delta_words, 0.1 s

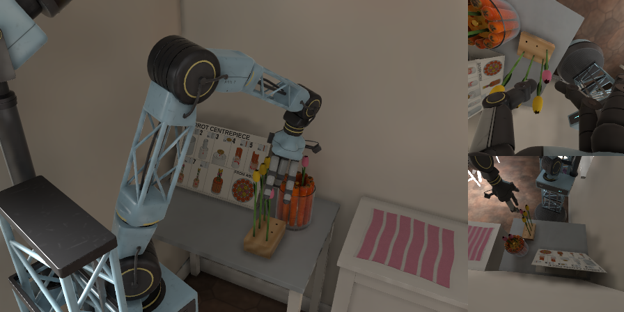R 151 740 1107, -20 98 3, -11 0 -99, 34, tips 0 -30 176, 30 125 157, 0 28 178, -30 124 157. Base. Camera 1806, 1 51 86, 100 -2 0

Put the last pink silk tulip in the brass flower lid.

R left 3 down 12 tipaway 0 close 1t500499500i500501500m500500500r500500500
